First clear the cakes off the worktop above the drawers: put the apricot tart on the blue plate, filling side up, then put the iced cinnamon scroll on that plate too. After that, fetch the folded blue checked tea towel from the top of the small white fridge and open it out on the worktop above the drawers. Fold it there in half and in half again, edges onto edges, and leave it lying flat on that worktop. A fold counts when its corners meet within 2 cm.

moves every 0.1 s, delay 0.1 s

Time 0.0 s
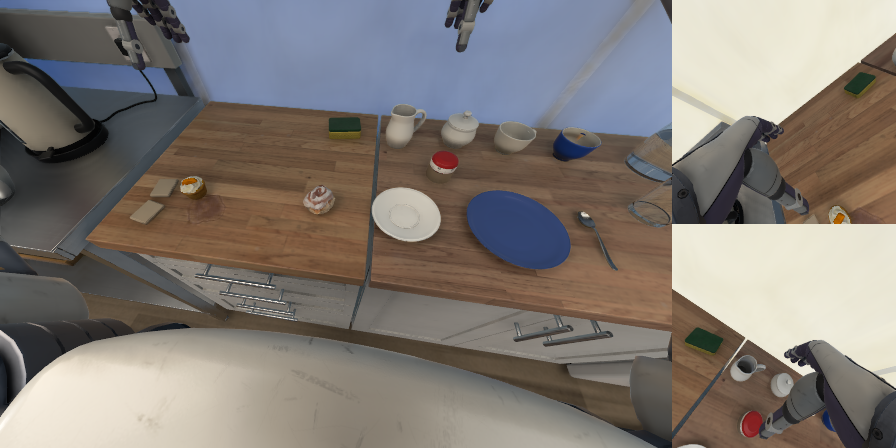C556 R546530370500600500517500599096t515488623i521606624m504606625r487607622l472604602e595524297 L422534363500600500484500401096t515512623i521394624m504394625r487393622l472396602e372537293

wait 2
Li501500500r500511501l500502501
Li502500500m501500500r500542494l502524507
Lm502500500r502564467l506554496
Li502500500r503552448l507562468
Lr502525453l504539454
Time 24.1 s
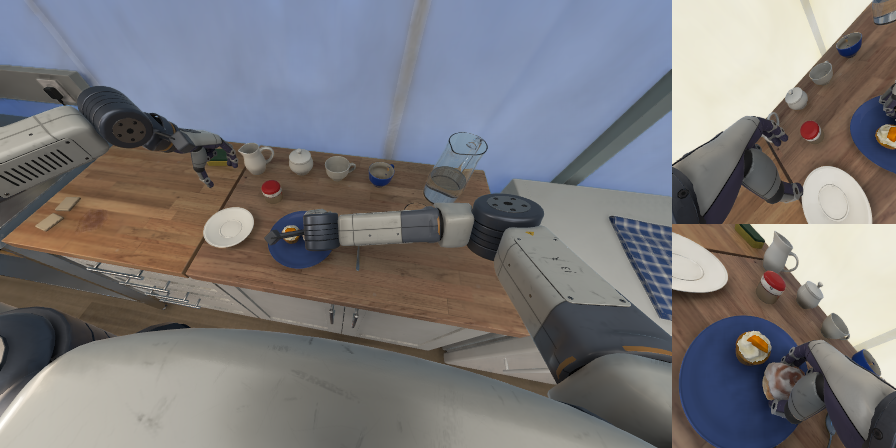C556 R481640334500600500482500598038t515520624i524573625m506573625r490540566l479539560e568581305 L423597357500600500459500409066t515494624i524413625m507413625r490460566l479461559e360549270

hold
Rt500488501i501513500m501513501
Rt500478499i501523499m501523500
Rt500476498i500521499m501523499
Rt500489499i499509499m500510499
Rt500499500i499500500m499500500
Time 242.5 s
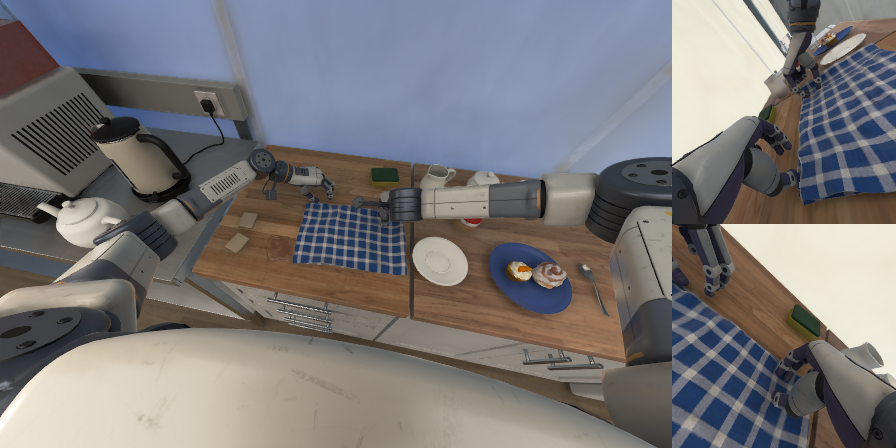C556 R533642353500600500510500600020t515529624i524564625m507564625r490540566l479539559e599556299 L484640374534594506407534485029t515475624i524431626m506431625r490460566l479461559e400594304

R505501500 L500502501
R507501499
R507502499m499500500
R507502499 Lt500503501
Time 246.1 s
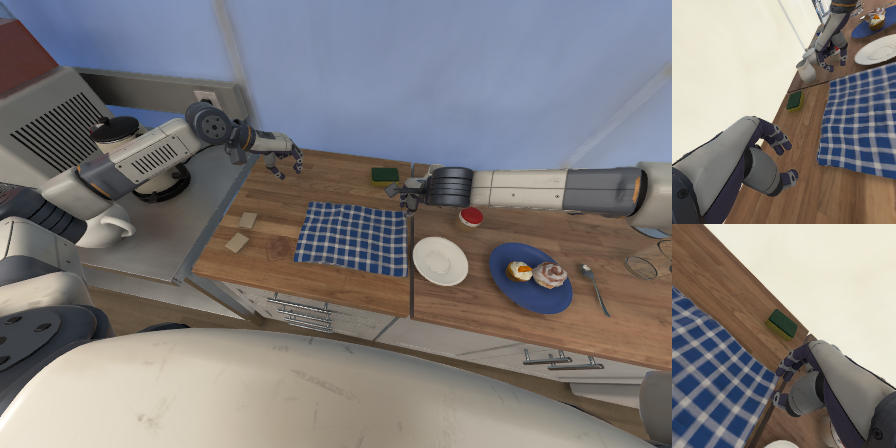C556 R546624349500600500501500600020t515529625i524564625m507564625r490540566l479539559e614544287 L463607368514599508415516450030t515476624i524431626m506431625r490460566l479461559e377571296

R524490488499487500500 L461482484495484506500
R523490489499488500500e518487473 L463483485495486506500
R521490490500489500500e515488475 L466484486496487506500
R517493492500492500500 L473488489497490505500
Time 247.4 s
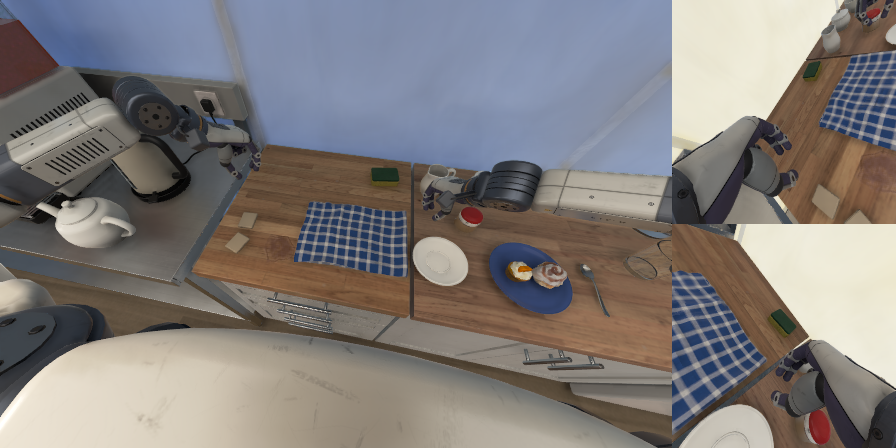C556 R561617342500600500475500597024t515527625i524566625m507566625r490540566l479539559e627538269 L439595357500600500435500424034t515477625i524429626m506429626r490460566l479461559e365558281

R515477478t500485500m500514500 L499496493
R517473475 L499495492
R518472473 L499494492
R518472473 L498495493
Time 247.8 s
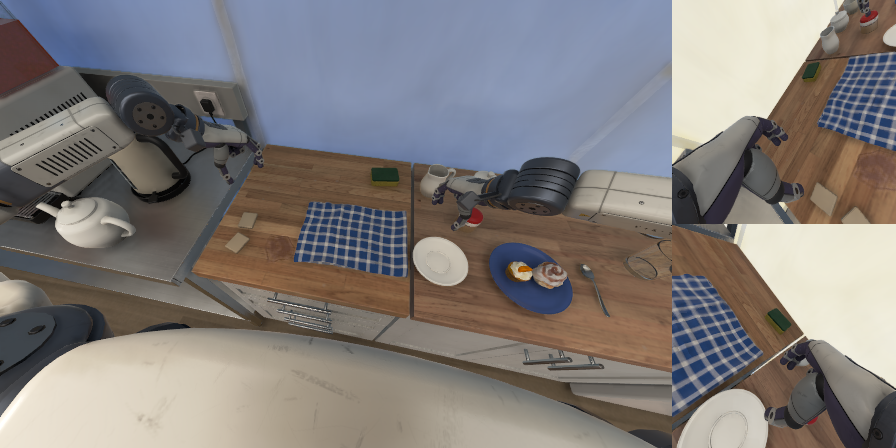C556 R566609334500600500475500597069t515505624i524589625m507588625r490540566l479539559e632536257 L438594355501600500434500424069t515495624i524411626m506411625r490460566l479461559e364557280

R518472473 L498495493
R517473473 L498495493
R517474474 L499495492
R515477477 L499495493
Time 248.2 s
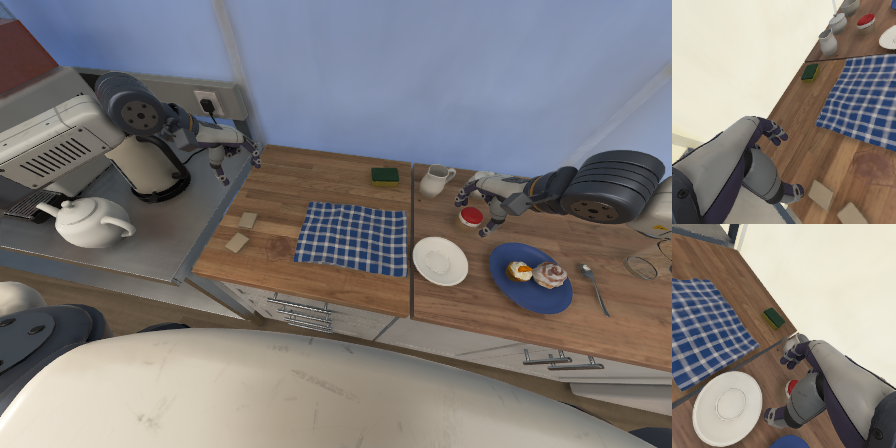C556 R573598323500600500475499597070t515504624i524589625m507589625r490540566l479539559e637537240 L438592352501600500434500424070t515496624i524411626m506411625r490460566l479461559e363555277

R512482482 L499497495
R508488489 L499498498
hold
hold
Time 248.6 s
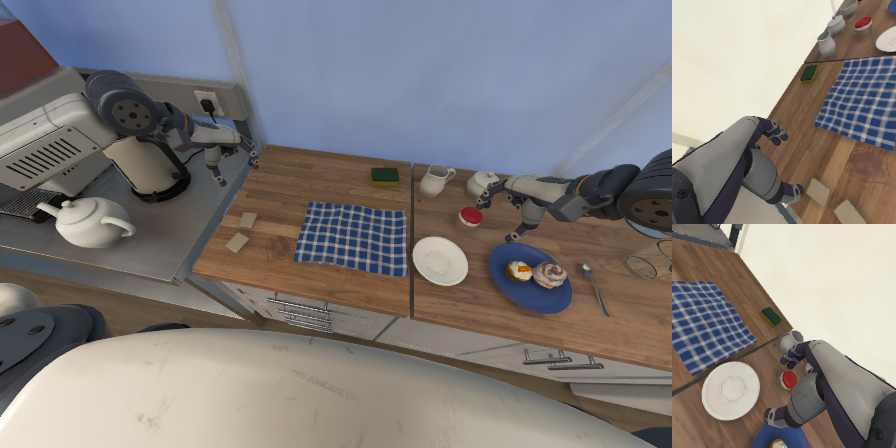C556 R578591316500600500475500597070t515504624i524589625m507589625r490540566l479539559e638542229 L437590350500600500435500424070t515496624i524411626m506411625r490460566l479461559e362554276

hold
hold
hold
hold
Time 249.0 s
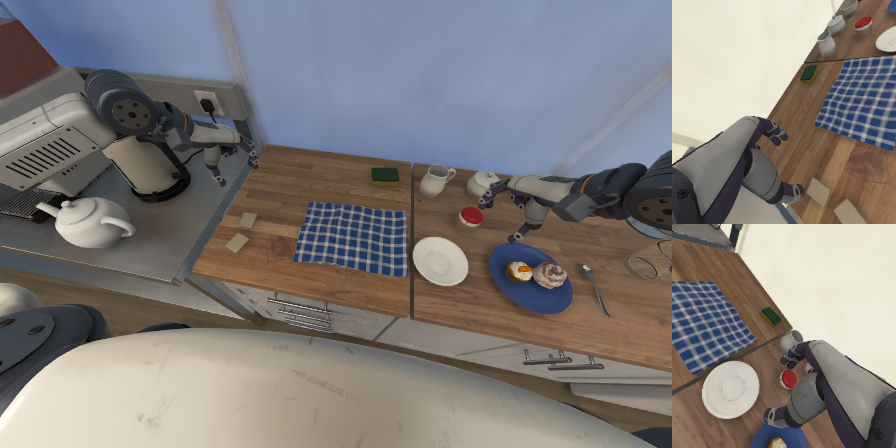C556 R578590316500600500475500597070t515504624i524589625m507589625r490540566l479539559e638542228 L437590350500600500434500424070t515496624i524411626m506411625r490460566l479461559e362554275

hold
hold
hold
hold
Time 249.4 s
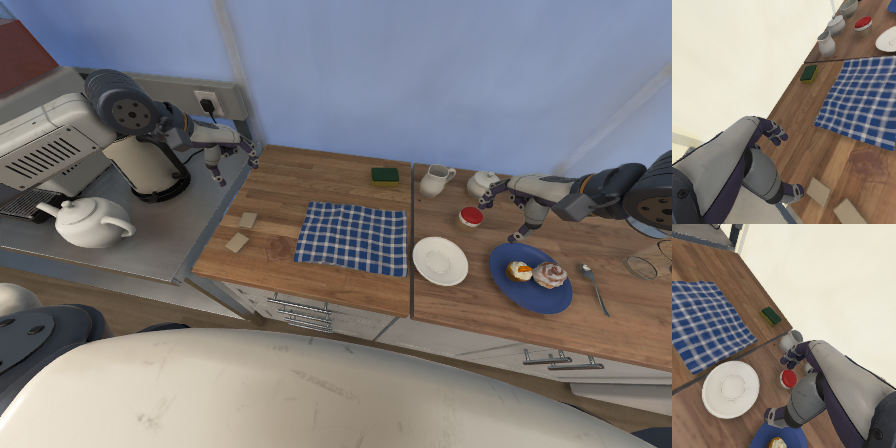C556 R578590316500600500475500597070t515504624i524589625m507589625r490540566l479539559e638542228 L437590350500600500434500424070t515496624i524411626m506411625r490460566l479461559e362554276

hold
hold
hold
hold
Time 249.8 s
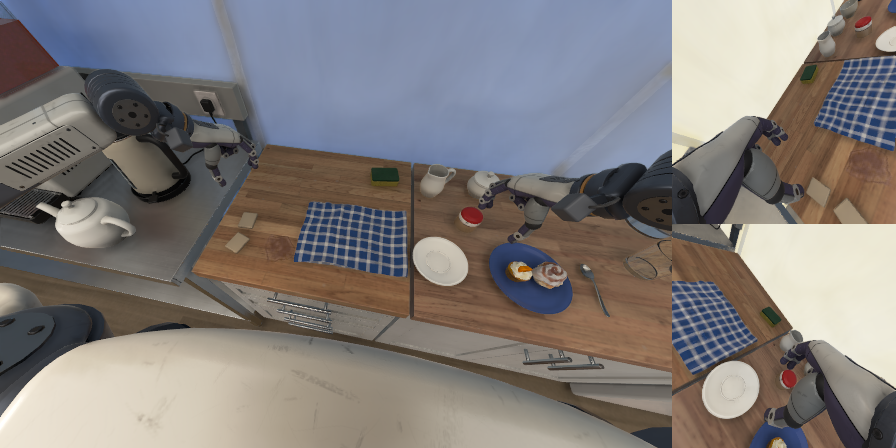C556 R578590316500600500475500597070t515504624i524589625m507589625r490540566l479539559e638542228 L437590350500600500434500424070t515496624i524411626m506411625r490460566l479461559e362554276

done
